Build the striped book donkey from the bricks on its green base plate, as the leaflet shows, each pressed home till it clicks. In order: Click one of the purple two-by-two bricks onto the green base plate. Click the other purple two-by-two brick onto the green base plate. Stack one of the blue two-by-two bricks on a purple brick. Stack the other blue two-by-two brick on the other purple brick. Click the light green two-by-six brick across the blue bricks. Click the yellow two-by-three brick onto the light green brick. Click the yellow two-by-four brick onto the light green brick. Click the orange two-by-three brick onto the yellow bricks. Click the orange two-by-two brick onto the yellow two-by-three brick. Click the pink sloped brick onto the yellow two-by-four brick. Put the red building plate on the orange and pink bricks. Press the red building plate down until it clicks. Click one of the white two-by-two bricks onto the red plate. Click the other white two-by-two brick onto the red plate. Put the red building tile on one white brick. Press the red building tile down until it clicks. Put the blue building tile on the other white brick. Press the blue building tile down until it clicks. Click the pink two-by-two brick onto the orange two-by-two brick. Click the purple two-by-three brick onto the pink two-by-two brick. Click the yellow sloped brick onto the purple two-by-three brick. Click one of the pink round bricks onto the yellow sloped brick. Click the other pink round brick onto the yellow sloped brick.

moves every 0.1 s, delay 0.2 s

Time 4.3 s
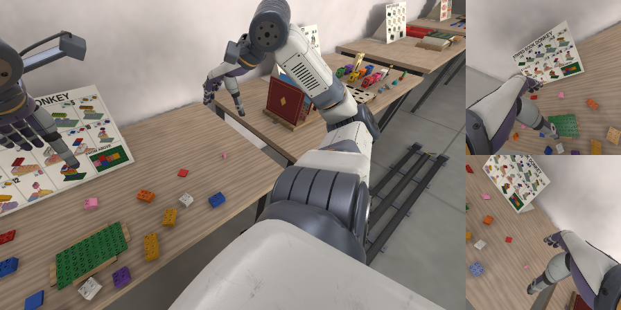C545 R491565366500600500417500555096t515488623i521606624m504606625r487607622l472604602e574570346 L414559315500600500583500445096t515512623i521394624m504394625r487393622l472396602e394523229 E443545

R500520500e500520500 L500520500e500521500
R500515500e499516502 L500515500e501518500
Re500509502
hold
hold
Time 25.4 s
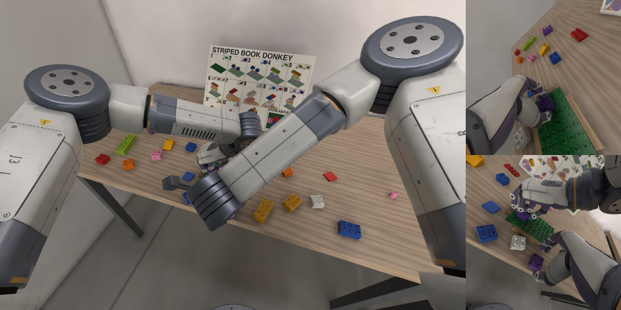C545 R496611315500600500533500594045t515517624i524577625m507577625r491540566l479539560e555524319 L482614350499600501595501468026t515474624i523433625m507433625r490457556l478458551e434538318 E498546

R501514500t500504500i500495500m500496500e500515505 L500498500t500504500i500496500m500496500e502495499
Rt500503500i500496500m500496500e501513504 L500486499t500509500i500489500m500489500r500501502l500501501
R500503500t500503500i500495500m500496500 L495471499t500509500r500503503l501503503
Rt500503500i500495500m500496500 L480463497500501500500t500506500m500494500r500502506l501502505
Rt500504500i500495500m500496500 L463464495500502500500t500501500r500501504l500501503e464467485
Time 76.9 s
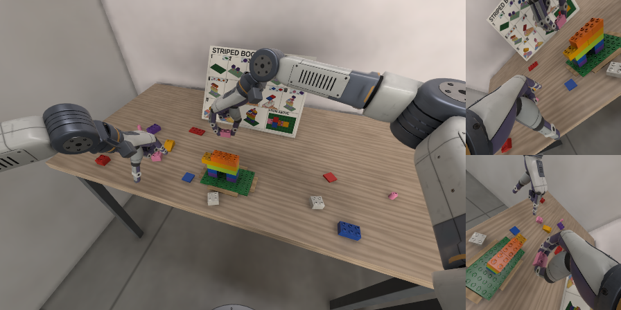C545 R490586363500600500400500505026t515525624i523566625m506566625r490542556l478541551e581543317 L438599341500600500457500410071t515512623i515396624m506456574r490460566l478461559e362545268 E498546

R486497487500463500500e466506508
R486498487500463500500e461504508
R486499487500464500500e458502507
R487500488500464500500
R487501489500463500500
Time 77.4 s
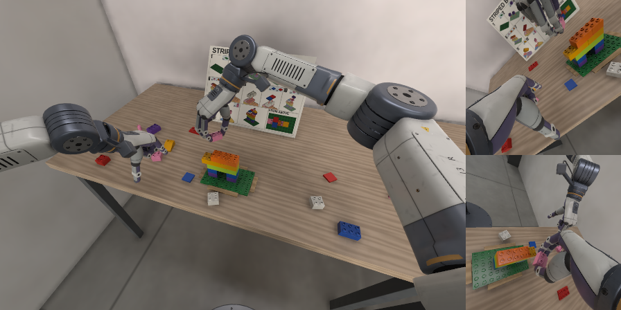C545 R482585355500600500422500437026t515525624i523566625m506566625r490542556l478541551e562546322 L438599341500600500457500410071t515512623i515396624m506456574r490460566l478461559e362545268 E498546

R489504490500465499500
R490507492500468499500e458495496
R494513494500477500500e472494497
R496518497501487500500
R499517499500494499500
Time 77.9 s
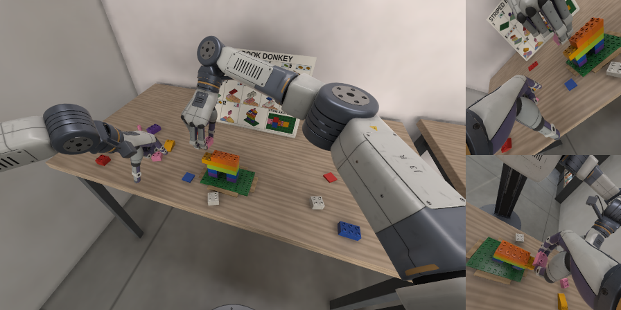C545 R478589351500600500465500406026t515525624i523566625m506566625r490542556l478541551e542545322 L438599341500600500457500410071t515512623i515396624m506456574r490460566l478461559e363545268 E498546

R500513500500498499500
R500508500
R500506500
R500504500
R500503500
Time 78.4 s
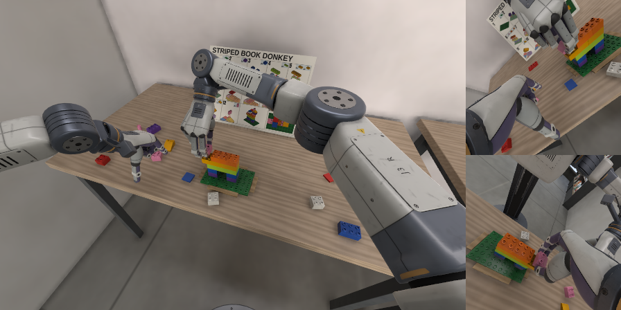C545 R477594351501600500468500405026t515525624i523566625m506566625r490542556l478541551e540548321 L438599341500600500457500410071t515512623i515396624m506456574r490460566l478461559e362545268 E498546

hold
hold
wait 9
R503501498
R505502496500499498500
R505503497
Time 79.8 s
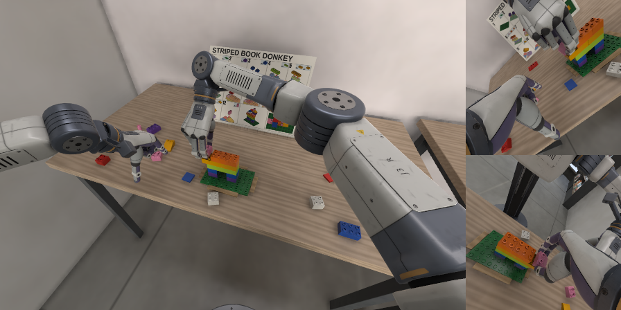C545 R478595351501600500468500405026t515525624i523566625m506566625r490542556l478541551e541548322 L438599341500600500457500410071t515512623i515396624m506456574r490460566l478461559e363545268 E498546

hold
R500502500499500500500
hold
R500503500
R500504500
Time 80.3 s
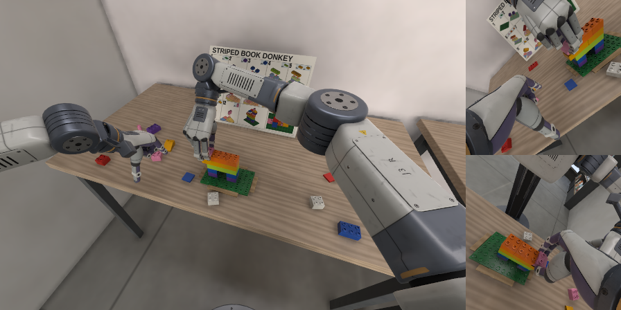C545 R479596350502600499469500405026t515525624i523566625m506566625r490542556l478541551e541549322 L438599341500600500457500410071t515512623i515396624m506456574r490460566l478461559e362545268 E498546

R500506500
R500508500
R500511501t504532488m499485494r500501499l500501500
R500513501
hold
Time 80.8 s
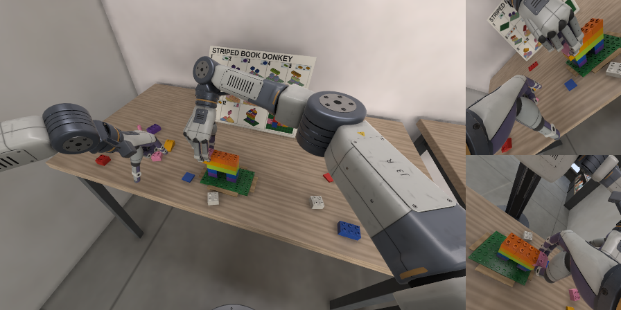C545 R479598350502600499469500405025t515525624i523566625m506566625r490542556l478541551e541550322 L438599341500600500457500410071t515512623i515396624m506456574r490460566l478461559e362545268 E498546

L500501501
hold
hold
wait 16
R500505501500500500500t502521494i499490497m500490496 L503492513t500487501i500508501
R500501500t500505499i500498499m500497499 L507485527t500484501i500512501
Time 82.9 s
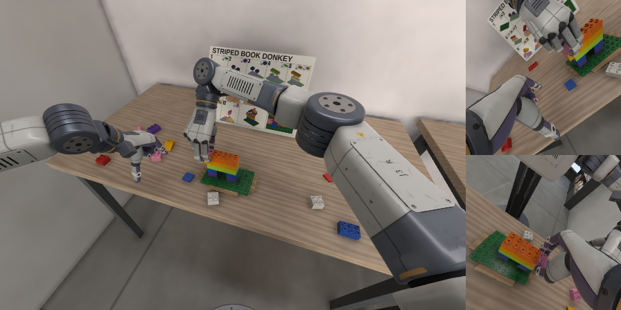C545 R479598350502600500469500405025t515525624i523566625m506566625r490543556l478542551e541551322 L438599341500600500457500410071t515512623i515396624m506456574r490460566l478461559e362545268 E498546

R500500501t500499500i500502500m500501500 L513485544t500486498i500512500
R501498501t500497500i500504500m500503500 L517492555t500490493e527491544
R503487499500501500500t500494500i500506500m500507500r500500501l500500501 L520499562t500488486i499509488e533493548
R508475498500504500500t500490500i500510500m500512500r500500503l501498503 L520504563t500490486i500511484e537498547
R523473492500513500500t500493500m500509500r500499504l501497504e545484502 L519508562t500493499i500507497m500500499r500499499l501500499e539502543
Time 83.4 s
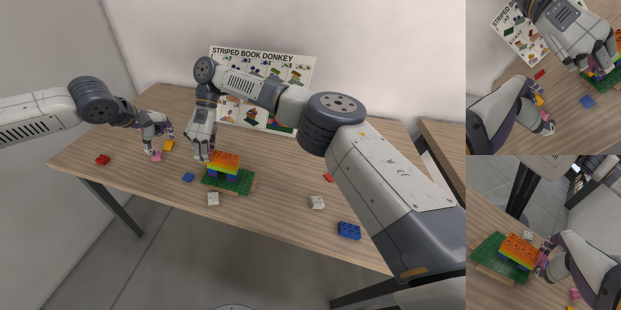C545 R479596350502600500468500405034t515521624i523570625m506570625r490543556l478542551e543550322 L445594363500600500457500410040t516490617i515414623m506456574r490460566l478461559e373541286 E498546

R540479486500522500500t500497500r500498506l500499504e575489498 L519511561t500501500i500500496m501500500l501500500
R554487481500526501500r500499504l500500503e589495492 L519515560t500497495i500502498m501500500
R559493479500526501500r500501503l500500502e588499483 L519521559t501489491i502511494m500500498r500500498l500500499
R559497478499526501500r500500502l501500502e585501473 L516528553t501482491i502517495m500500497r500500497l500500497
R558501478499525501500r500500502e578502466 L513535544t500504500i500498496m499500501r500500501l500500501
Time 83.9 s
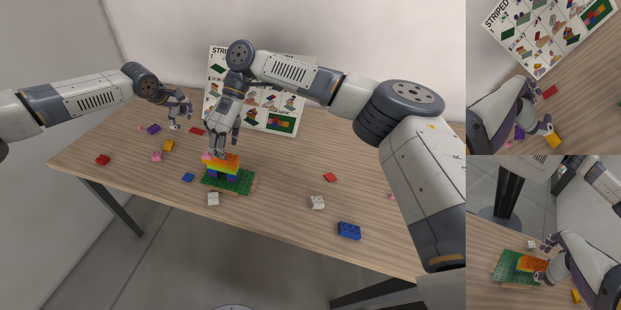C545 R500586342501600500438501422048t515515624i523578625m506579625r490541563l478540557e577545319 L455600395500600499457499410025t516480607i516424612m507456574r490459565l479461559e396545307 E498546

R559505478499525501500l500500502e574502458 L507537528l500500502
R560507478500524500500r500500502 L503533512m500500502l500500502
R559511478500524500500r500499501l500500501 L500520502
R557515479500524500500r500499501 L499508500
R556521480500524500500
